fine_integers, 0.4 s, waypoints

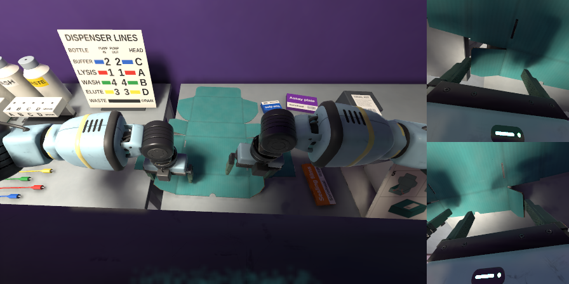R 380 -92 90, 1 14 -99, -1 -99 -14, 110. L 375 146 44, -1 4 -100, -3 -100 -4, 110. Base. Head 2 56. Camera 146 3 591, 56 2 -83, 4 -100 0
38036,-9175,9017,-29977,151,-87,11000,37503,14556,4434,-31002,417,100,11000,0,0,0,363,9721

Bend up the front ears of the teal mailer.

37918,-8614,8212,-29444,52,12,11000,37492,11720,7776,-32643,520,140,10962,4,-21,-2,365,9720
